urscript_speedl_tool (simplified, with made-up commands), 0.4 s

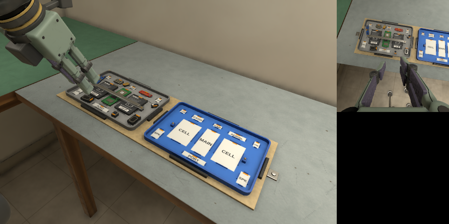R -167 231 386, 22 88 42, 91 -3 -42, 36. Camera 381, 4 62 78, 100 -7 0

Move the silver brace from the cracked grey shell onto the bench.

speedl(in_tool([-0.026, -0.250, 0.114, 0.64, 0.13, -0.92]), a=5)
rq_move(210)
